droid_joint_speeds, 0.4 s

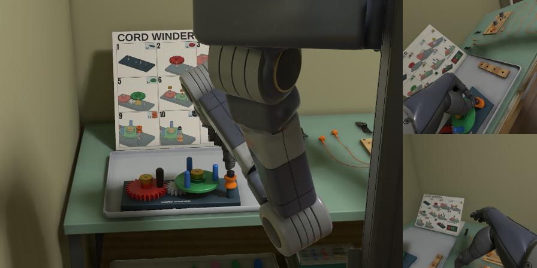R joints -4 33 -1 100 37 -73 13, 567 -13 1089, 16 68 -72, 92 15 35, 96, tips 15 -12 123, 21 106 124, 4 106 125, -13 107 122, -28 104 102. L joints -30 21 63 110 8 -93 -45, 452 282 898, 0 0 -100, -98 21 0, 0, tips 15 -40 124, 17 -50 125, 6 -44 65, -10 -43 58, -22 -41 52. Torso joints 611. Base. Camera -781 150 1499, 91 14 -40, 15 -99 -1

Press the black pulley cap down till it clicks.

[0.00, 0.00, 0.00, 0.00, 0.00, 0.00, 0.00, 0.00, 0.000, 0.000, 0.000, 0.000, 0.000, 0.000, 0.000, 0.000, 0.000, 0.000, 0.000, 0.000, 0.000, 0.000, 0.000, -0.04, -0.08, 0.03, -0.03, 0.06, 0.08, 0.02, 1.00, -0.001, 0.017, 0.006, -0.002, -0.017, 0.007, 0.000, 0.000, 0.000, -0.001, 0.000, 0.000, 0.001, -0.001, 0.000, 0.000, 0.000, 0.000, 0.000]
